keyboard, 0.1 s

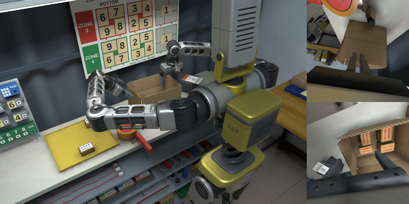R 72 705 1157, -5 99 9, -89 0 -46, 100. L -143 710 1048, 63 71 32, -46 0 89, 11. Base. Camera 890, -2 59 81, 100 3 0

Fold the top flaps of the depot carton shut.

L> x3
